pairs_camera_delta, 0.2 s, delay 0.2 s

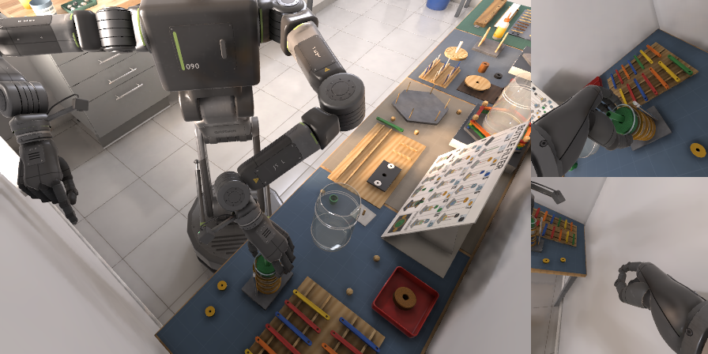R -423 51 704, 7 73 68, 29 64 -71, 0, tips 32 78 95, 29 110 122, 6 40 64, -10 37 59, -22 37 54. L 5 208 787, 2 61 79, -78 -49 39, 59, tips 15 -9 124, 21 -83 125, 4 -82 125, -12 -77 122, -28 -79 110. Base. Camera 893, -2 -61 -79

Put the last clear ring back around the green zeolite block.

R: position x=+0 y=+0 z=+0 thumb thumb_x=+0 thumb_y=+0 thumb_z=+0 index index_x=+0 index_y=+0 index_z=+0 middle middle_x=+0 middle_y=+0 middle_z=+1 ring ring_x=+0 ring_y=+0 ring_z=+0 little little_x=+0 little_y=+0 little_z=+1 | L: position x=+1 y=-5 z=-5 grip=+6 thumb thumb_x=+0 thumb_y=+4 thumb_z=+0 index index_x=+0 index_y=-4 index_z=+0 middle middle_x=+0 middle_y=-3 middle_z=+0 ring ring_x=+0 ring_y=-3 ring_z=+0 little little_x=+0 little_y=-3 little_z=+0 | base forward=+0 left=+0 turn_left=+0.0
